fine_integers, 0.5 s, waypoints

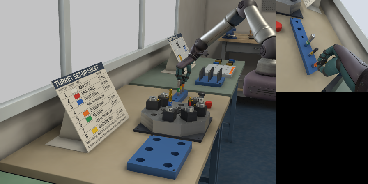R 577 -227 100, 0 0 -100, 64 77 0, 10, tips 15 33 124, 24 58 125, 6 58 125, -10 40 62, -21 40 56. Base. Camera -185 1636 590, 48 -83 -27, -86 -50 2
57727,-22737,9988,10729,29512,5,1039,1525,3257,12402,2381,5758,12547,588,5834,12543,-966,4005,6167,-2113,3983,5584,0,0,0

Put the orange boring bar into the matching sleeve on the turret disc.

57677,-22760,16675,10735,29514,4,0,1632,4555,12004,2282,5142,12317,586,5133,12244,-960,4110,5716,-2126,4166,5174,-2,3,0
